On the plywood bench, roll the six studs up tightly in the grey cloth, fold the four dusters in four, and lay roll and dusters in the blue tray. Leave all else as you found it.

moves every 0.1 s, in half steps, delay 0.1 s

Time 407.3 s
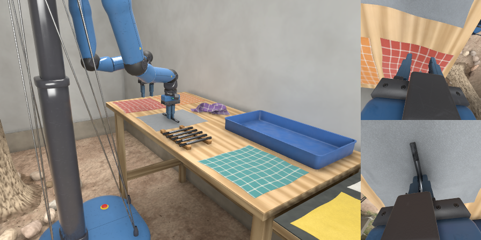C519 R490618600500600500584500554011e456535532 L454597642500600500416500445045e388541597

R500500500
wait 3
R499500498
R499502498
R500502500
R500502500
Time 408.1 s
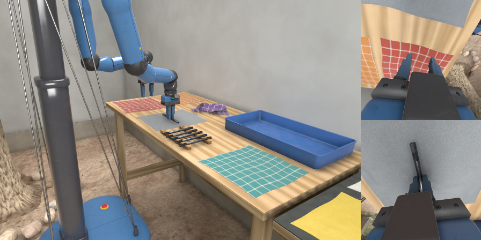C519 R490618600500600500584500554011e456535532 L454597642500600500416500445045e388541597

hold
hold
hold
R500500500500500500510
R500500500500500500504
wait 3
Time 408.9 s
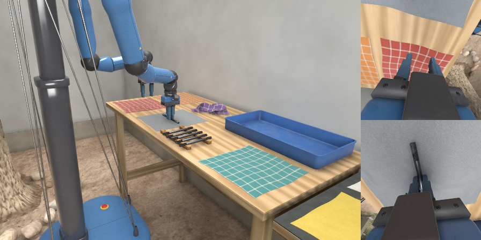C519 R490619600500600500584500554012e456535533 L454597641500600500416500445045e388541597

hold
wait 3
R500498500
R500492500
R500486500
R499482498
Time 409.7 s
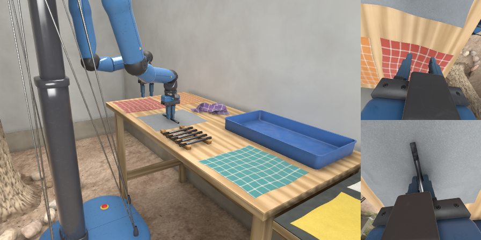C519 R491618600500600500584500554015e456535532 L454597642500600500416500445045e388541597

R499480498
R500480500
R500482500
R500486500
R501490497500502500500
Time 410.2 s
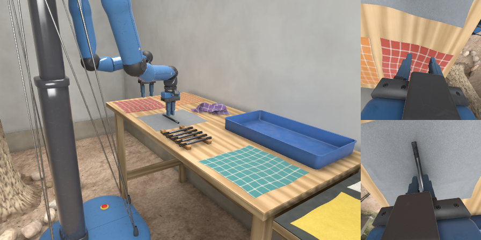C519 R490613600500600500584500554015e455536531 L454597641500600500416500445045e388541597

R501492493500506500500
R503492488500510500500
R504494483500514500503
R506494478500516500500
R506494473500520500500
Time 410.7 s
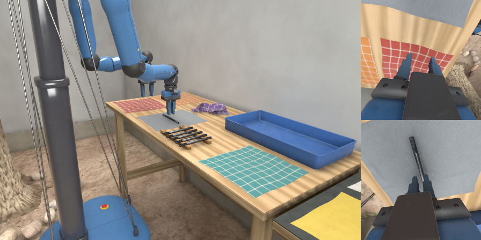C519 R491611597500600500588500547015e455537528 L454597642500600500416500445045e388541597

R506494469500524500500
R507496466500526500504
R510496463500528500500
R509496461498532501500
R510496458498534501500
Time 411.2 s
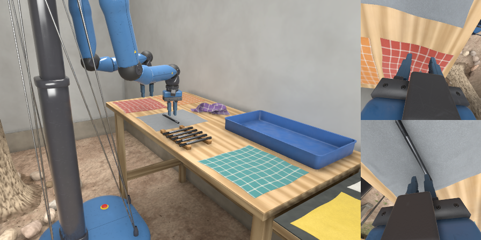C519 R493609588500600500597500523019e452539521 L454597641500600500416500445045e388541597

R512496458500534500500
R510496454500534500500
R510496454499536498503
R510496454499536498500
R510496454500536500504
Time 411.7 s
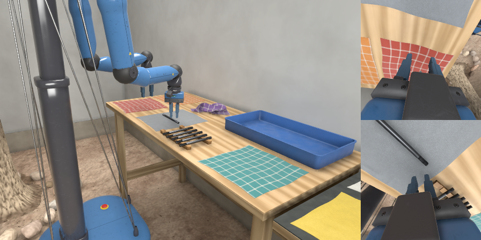C519 R496608577500600500600500493019e449540513 L454597641500600500416500445045e388541597

R510496454500538500500
R510498454498538501505
R510498454498536501500
R509498457500534500500
R508498459499532498500
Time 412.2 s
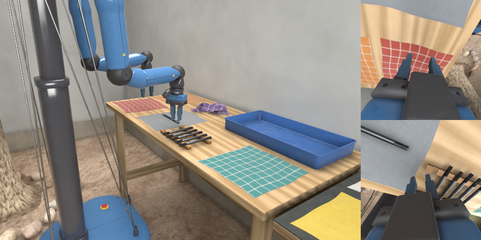C519 R499607563500600500590501456024e444541507 L454597641500600500416500445045e388541597

R508498459499532498500
R508498464500530500500
R507498466498528501503
R506498469498526501500
R504500474500522500500
